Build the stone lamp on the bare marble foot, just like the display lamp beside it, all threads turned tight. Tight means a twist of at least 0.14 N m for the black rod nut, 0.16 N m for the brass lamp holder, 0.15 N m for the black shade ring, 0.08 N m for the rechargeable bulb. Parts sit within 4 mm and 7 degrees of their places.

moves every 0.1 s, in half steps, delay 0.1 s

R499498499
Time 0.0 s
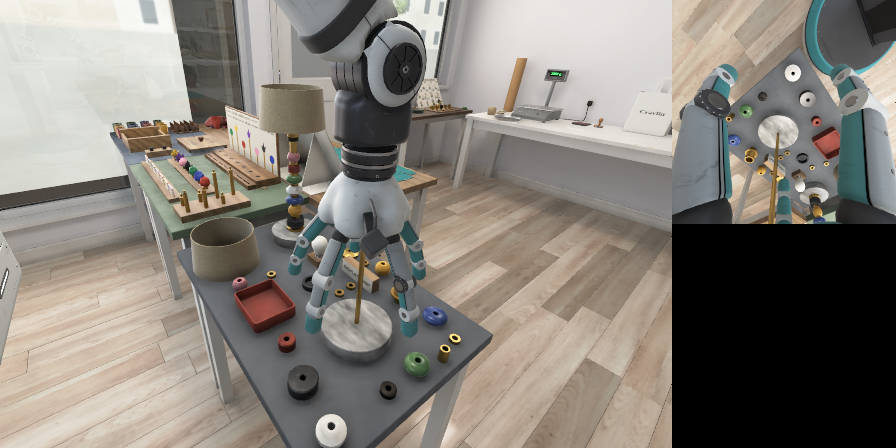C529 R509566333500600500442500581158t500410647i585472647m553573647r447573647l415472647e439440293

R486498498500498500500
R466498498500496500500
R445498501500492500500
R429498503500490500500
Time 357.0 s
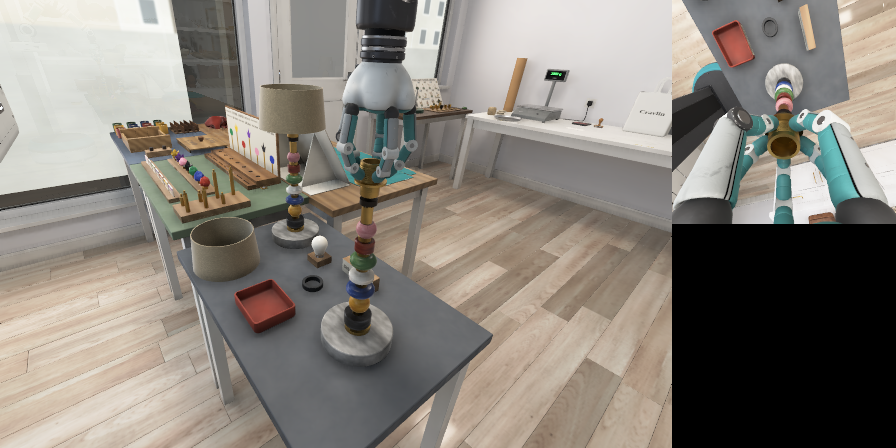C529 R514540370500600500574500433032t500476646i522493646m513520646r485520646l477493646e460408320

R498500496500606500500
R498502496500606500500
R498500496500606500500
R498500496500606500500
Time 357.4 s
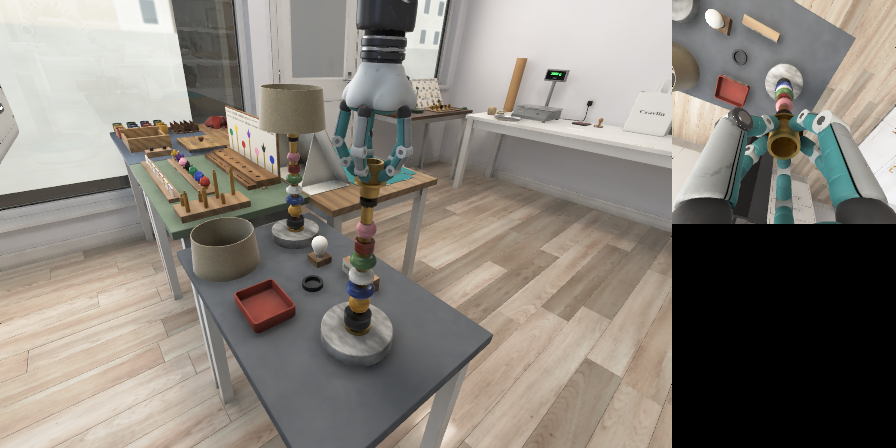C529 R514540370500600500504500400032t500476646i522493646m514520646r485520646l477493646e460408320

R498502496500606500500
R498500496500578500500
R498500496500536500500
hold
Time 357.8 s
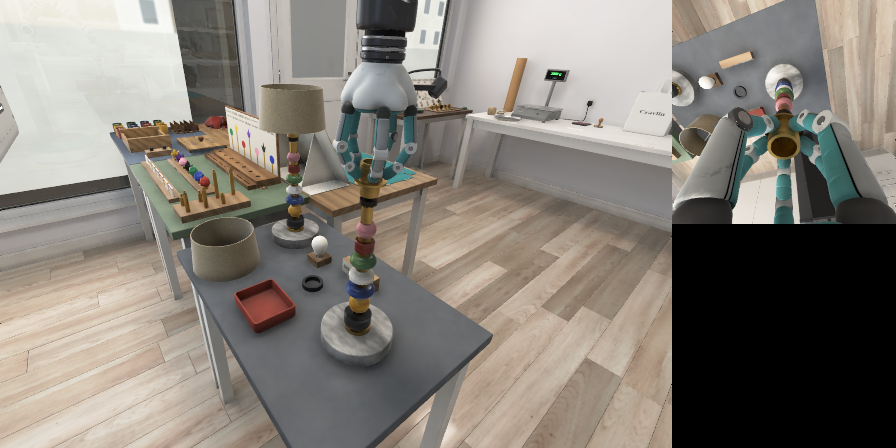C529 R514540370500600500443500418032t500476646i522493646m513520646r485520646l477493646e460408319

hold
R500498497500500500500
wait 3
R498500496500496500500t499506497i491503496m494493496r506493496l509503496
R497502497500494500500t500502499i497501499m498497499r502497499l504501499
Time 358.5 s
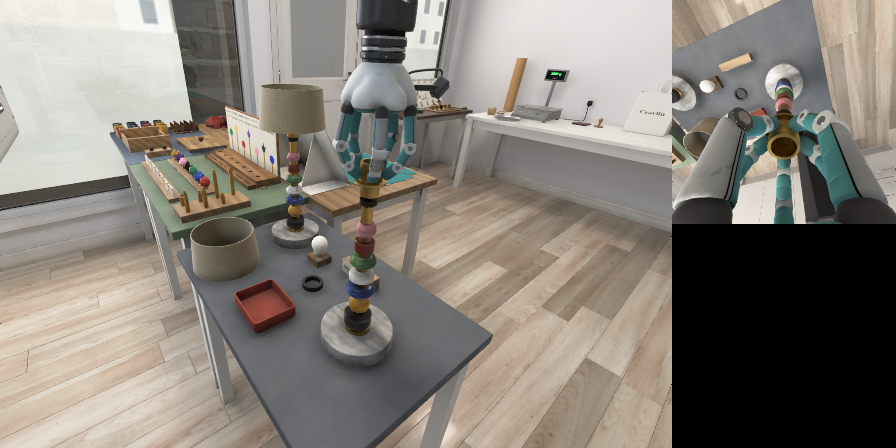C529 R514540370500600500442500419032t500476646i522493646m513520646r485520646l477493646e460408319

R497502497500494500500t500499500i501500500m501500500r500501500l499500500
R498502496500492500500
R498502496500482500500t500499500m500501500r500501500l499500500
R498500496500468500500i500499500m500501500r500501500l499500500
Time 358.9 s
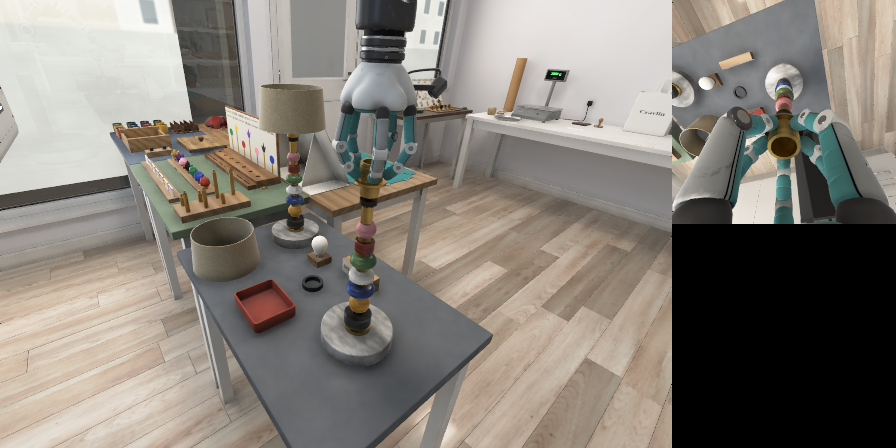C529 R514540370500600500446500416035t500475646i524493647m514521646r484521646l476493646e459408320

R498498496500438500500t500498500i502499500m501502500r499502500l497500500
R500498497500410500500t500497500i503498500m502502500r498502500l497499500
R500498497500398500500
R500498497500394500500i503499500r499501500
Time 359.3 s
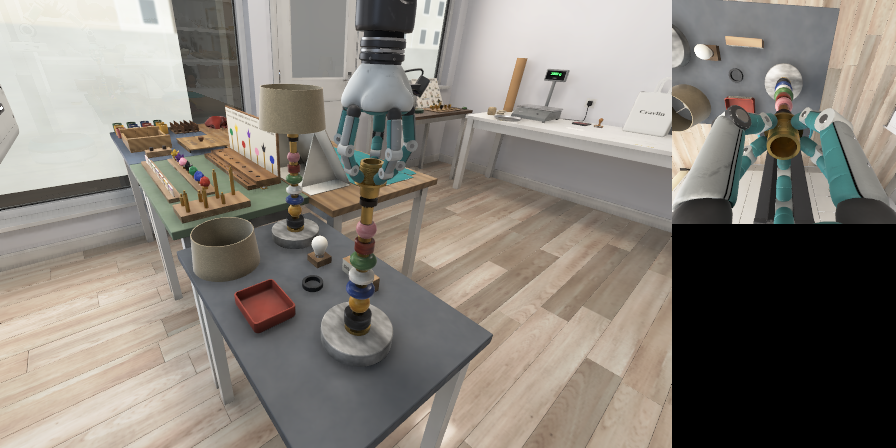C529 R514540370500600500487500401039t500472646i526493647m515523646r484523646l473492646e460408320

R500498497500394500500i502499500m501501500
R500496497500394500500t500499500m501501500r500501500
R500496497500394500500
R500498497500396500500m501500500l499499500
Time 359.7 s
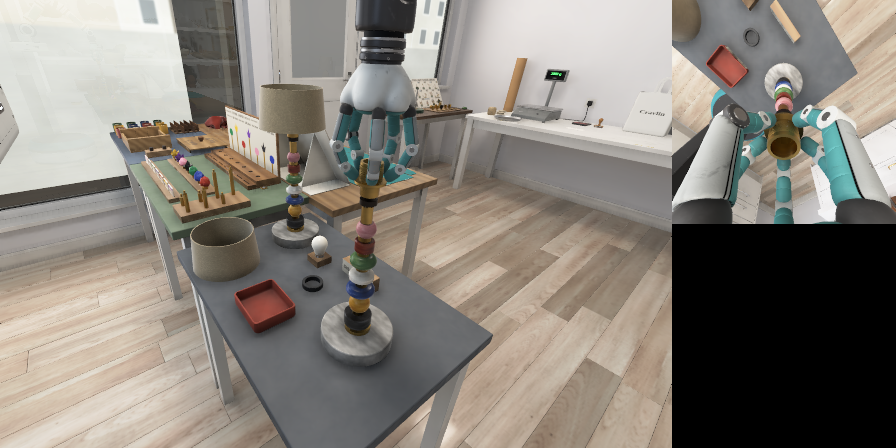C529 R514540370500600500562500422042t500471646i528491647m516524646r483523646l472492647e459408320

R500498497500396500500
R500498497500394500500
R500498497500394500500
R500498497500394500500
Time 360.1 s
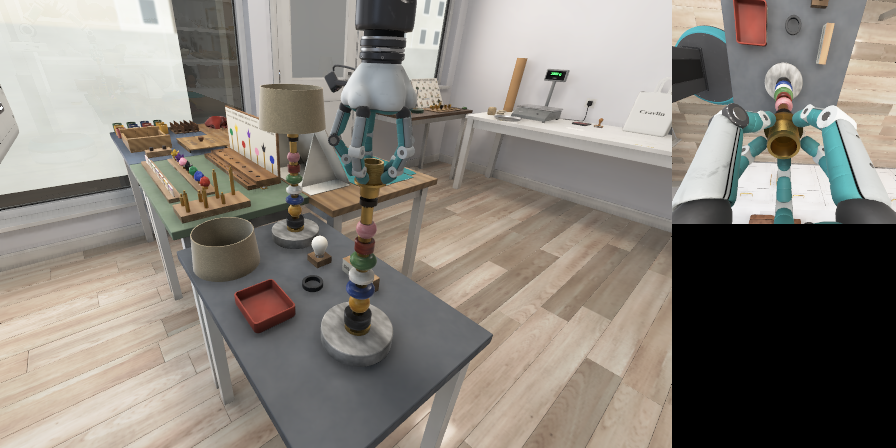C529 R514540370500600500599500489043t500470646i528491647m517524646r483524646l471491647e459408320

R500498497500394500500
R500498497500396500500
R500498497499396501500
R500498497499394501500
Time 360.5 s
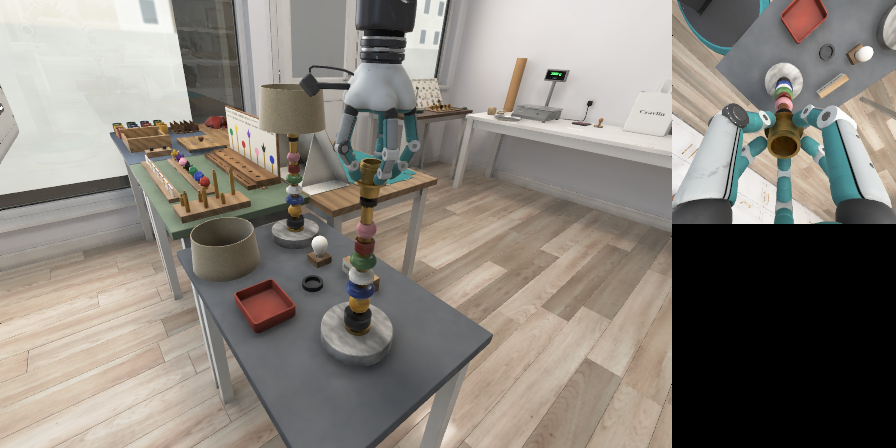C529 R514540370500600500577500564043t500470646i528491647m517524646r483524646l471491647e459408319

R499498499500394500500
R499498499501394499500
R498496496500394500500
R498496496500394500500
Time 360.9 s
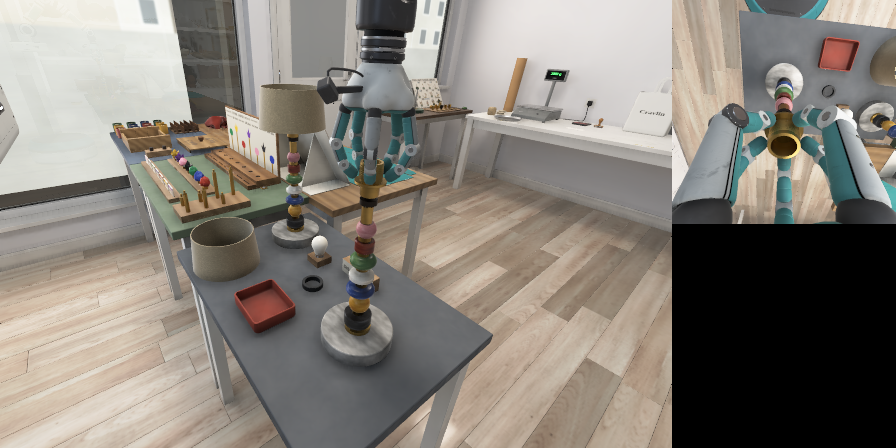C529 R514540371500600500508500600043t500470646i528491647m517524646r483524646l471491647e459408320

R500498497500396500500
R500498497500396500500
R500498497500394500500
R500498497500394500500
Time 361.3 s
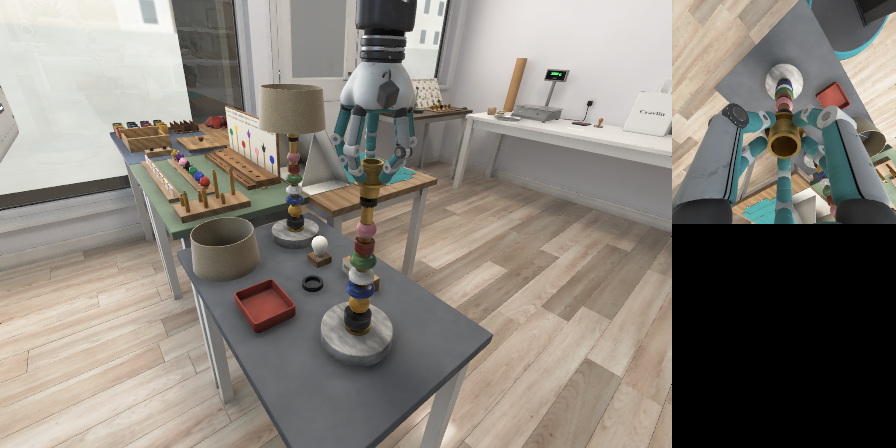C529 R514540370500600500435500576043t500470646i528491647m517524646r483524646l471491647e459408320

R498498496500394500500
R498498496500394500500
R500498497500396500500
R500498497500396500500
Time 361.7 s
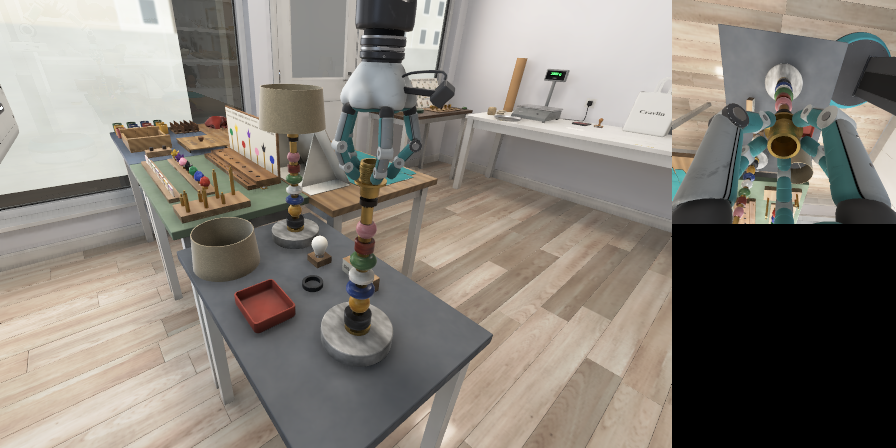C529 R514540370500600500400500506043t500470646i528491647m517524646r483524646l471491647e459408319

R500498497500414500500
R500498497501456501500
R500498497501488501500
hold
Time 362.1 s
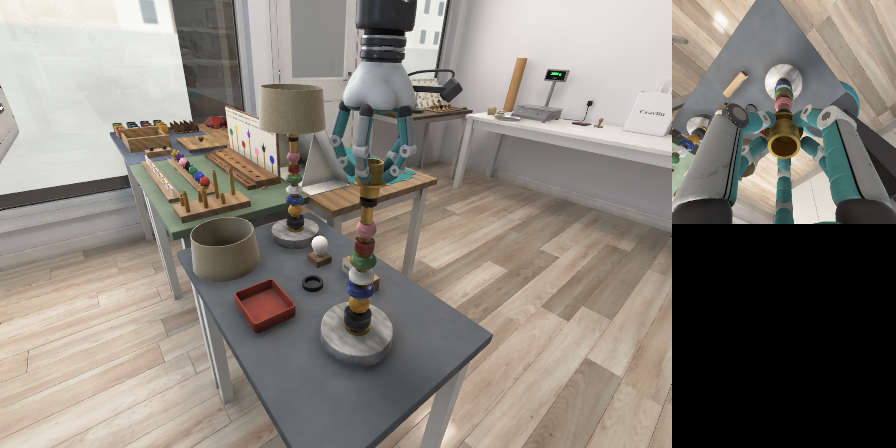C529 R514540370500600500414500449043t500470646i528491647m517524646r483524646l471491647e459408320

hold
R500498497501502499500t500502500i497501500m498498500r502498500l503501500
R500498497500506500500t500504500i495501500m497496500r503496500l505502500
R498498496500518500500
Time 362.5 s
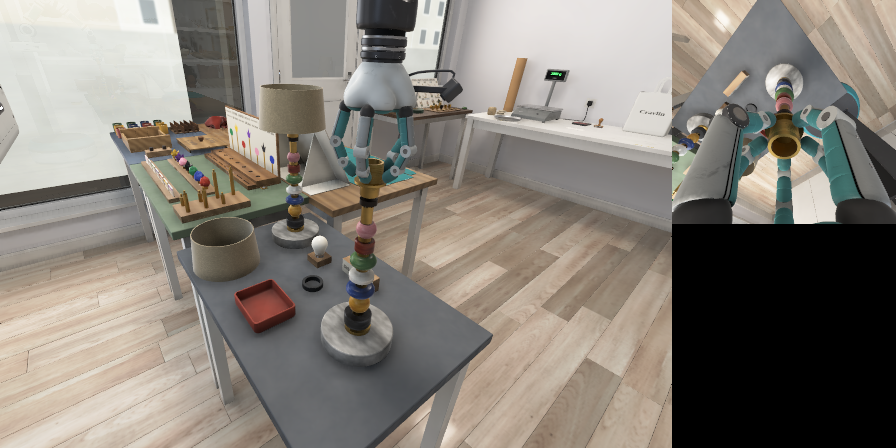C529 R514540370500600500413500451039t500472646i526492647m516522646r484523647l473491647e460408319

R498498496500534500500t500504500i495501500m497496500r503496500l505502500
R500498497500564500500t500504500i495502500m497496500r500499500l505501500
R500498497500592500500t500499500i495502500m500501500l501500500
R500498497500604500500t500502499i496502498m497496498r503495498l505501498
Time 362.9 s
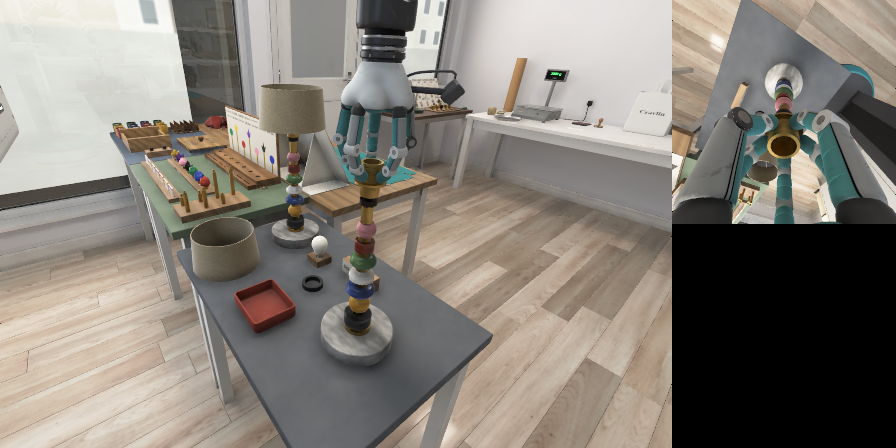C529 R514540370500600500401500485035t500475647i523492648m515520647r485521647l476493648e459408319

R499500499500606500500t500505497i492503495m494492495r506491495l510502495
R499500499500606500500t500509496i488504492m492489493r508488493l514503493
R500498497500606500500m492490494r507490494
R500498497500606500500t500507497i488505494
